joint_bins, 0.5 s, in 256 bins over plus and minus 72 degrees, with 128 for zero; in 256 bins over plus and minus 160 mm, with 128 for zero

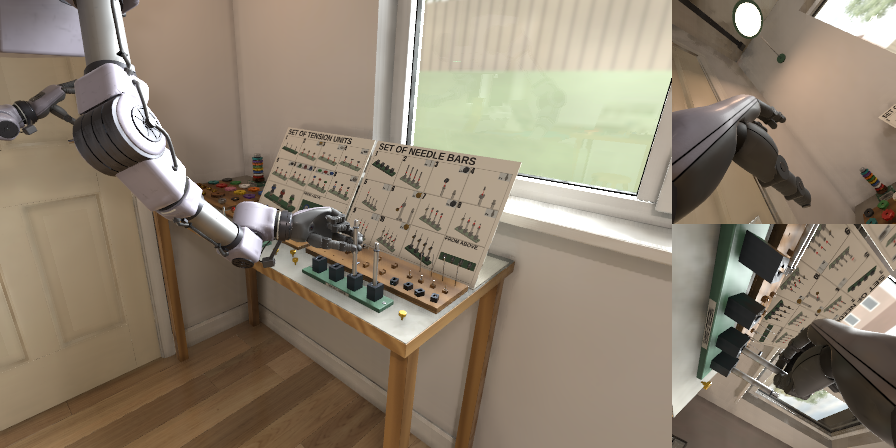R joints -34 30 75 -78 -60 53, 198 -640 109, -18 -98 -11, 98 -18 -4, 4, tips 15 38 123, 21 57 125, 5 57 124, -12 43 56, -28 40 51. L joints -58 15 135 0 28 -1, 289 257 339, 92 -15 -37, -34 20 -92, 96, tips 15 12 123, 26 -105 124, 5 -106 125, -16 -106 122, -40 -102 103. Torso joints 662. Base. Camera -482 -909 434, 85 39 -35, 42 -91 1

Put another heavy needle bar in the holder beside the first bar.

129 127 125 126 129 130 0 128 128 128 128 128 128 128 128 128 128 128 128 128 128 128 128 128 128 128 128 128 255 128 128 128 128 128 128 128 128 128 128 128 128 128 128 128 128 128 128 128
